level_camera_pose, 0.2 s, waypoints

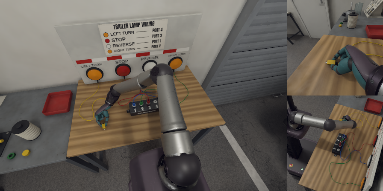R -257 744 348, 11 77 -63, -98 0 -17, 4, tips 15 33 124, 19 59 125, 6 45 63, -10 41 57, -22 42 52. Base. Camera 759, 0 79 62, 100 0 0
R436686337511577437402500483004t500500500i500500500m500500500r500500500l500500500 B500500500

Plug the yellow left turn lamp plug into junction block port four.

R436685337511577437402500483000t505524491i501476489
